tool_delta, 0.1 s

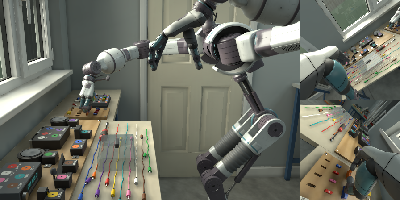R -345 455 1499, -15 99 -2, -5 -3 -100, 11, tips 24 35 133, 26 79 135, 9 54 91. L 85 118 921, 0 100 0, 100 0 -1, 119, tips 22 14 152, 30 -130 154, 6 -130 154. Base. Camera 487, 0 25 97, 100 0 0

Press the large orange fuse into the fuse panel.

R499500492500500500489t501503499i501497499m500500497 L500500500 B500500500
